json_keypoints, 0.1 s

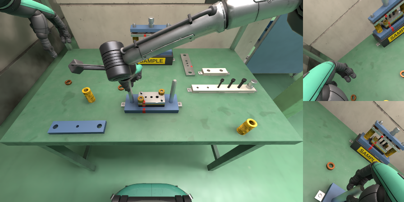R 474 87 119, 5 -1 -100, 100 0 5, 8, tips 15 38 123, 24 59 124, 5 62 125, -10 43 56, -22 41 51. L 515 287 261, -1 1 -100, -100 0 1, 71, tips 15 -4 124, 24 -89 125, 6 -89 125, -10 -40 66, -21 -39 59. Base. Head 0 44. Camera 135 0 463, 62 0 -78, 0 -100 0
{"right": {"points": [467.3, 88.0, 239.1, 460.1, 87.1, 118.5, 487.6, 87.2, 120.0], "thumb": [14.6, 37.8, 122.9], "index": [23.8, 59.0, 124.4], "middle": [5.1, 61.6, 124.6], "ring": [-9.9, 43.1, 55.9], "little": [-22.0, 41.5, 50.7]}, "left": {"points": [516.8, 286.0, 380.5, 470.2, 286.5, 261.0, 560.8, 286.7, 260.1], "thumb": [15.2, -3.7, 124.3], "index": [23.6, -89.2, 125.3], "middle": [5.9, -89.3, 125.4], "ring": [-10.2, -40.5, 66.0], "little": [-21.1, -39.3, 59.2]}, "base": [0.0, 0.0, 0.000], "head": [0.001, 0.771]}

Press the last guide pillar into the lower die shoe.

{"right": {"points": [467.0, 87.7, 236.3, 463.0, 86.7, 115.9, 483.0, 86.8, 116.9], "thumb": [16.1, 48.3, 118.9], "index": [22.3, 53.5, 122.9], "middle": [5.1, 54.6, 122.6], "ring": [-10.1, 42.6, 55.7], "little": [-21.6, 41.6, 51.0]}, "left": {"points": [518.6, 286.3, 379.8, 475.9, 286.8, 260.3, 558.4, 286.9, 259.3], "thumb": [15.2, -9.7, 124.3], "index": [23.6, -83.3, 125.3], "middle": [5.9, -83.8, 125.4], "little": [-21.5, -39.3, 58.6]}, "base": [0.0, 0.1, 0.000]}
